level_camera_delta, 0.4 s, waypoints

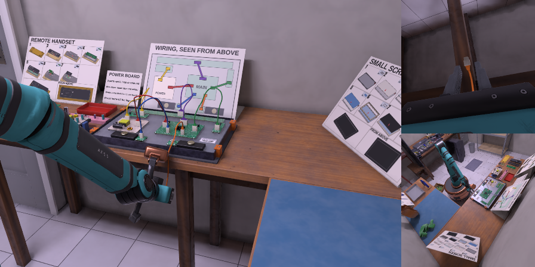R -119 655 889, 28 65 71, -93 1 36, 28. Base. Camera 1347, 0 44 90, 100 1 0

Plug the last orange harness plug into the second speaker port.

R501503503500496500500 B500500500
